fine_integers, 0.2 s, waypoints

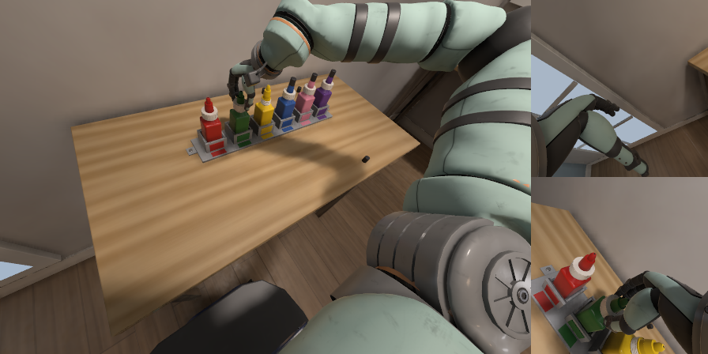R 563 -254 120, 0 0 -100, 99 17 0, 29, tips 12 18 104, 18 61 105, 3 58 105. L 441 387 285, 0 0 -100, -95 -30 0, 81, tips 13 10 103, 18 -89 104, 3 -90 105. Base. Camera 216 -47 406, 38 -41 -83, -53 -83 17
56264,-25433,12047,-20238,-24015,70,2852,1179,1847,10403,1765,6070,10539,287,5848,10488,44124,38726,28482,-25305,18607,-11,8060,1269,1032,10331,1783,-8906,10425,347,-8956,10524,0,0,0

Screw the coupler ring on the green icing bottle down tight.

56249,-25215,12100,-25192,-18729,79,1382,1379,3347,10103,1765,4770,10239,387,5348,10388,44126,38762,28456,-25310,18613,-20,8060,1269,1032,10331,1783,-8906,10425,347,-8956,10524,2,-13,-1
